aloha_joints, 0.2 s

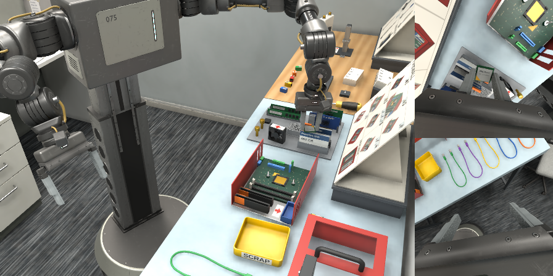R joints 98 66 -94 133 -74 -18 -37, 481 -359 234, 46 9 -88, 20 -98 0, 110. L joints 95 43 -113 85 -71 5 -91, 558 388 122, 0 0 -100, -67 -74 0, 37. Torso joints 831. Base. Camera 1223 -523 857, -66 48 -58, 61 79 -3
[1.661, 0.757, -1.974, 1.484, -1.238, 0.094, -1.583, 0.34, 1.706, 1.160, -1.637, 2.313, -1.290, -0.316, -0.651, 1.00, 0.831, 0.000, 0.000, 0.000]

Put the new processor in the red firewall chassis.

[1.609, 0.634, -1.925, 1.433, -1.249, 0.076, -1.127, 0.33, 1.696, 1.160, -1.640, 2.309, -1.281, -0.324, -0.658, 1.00, 0.834, 0.000, 0.000, 0.000]
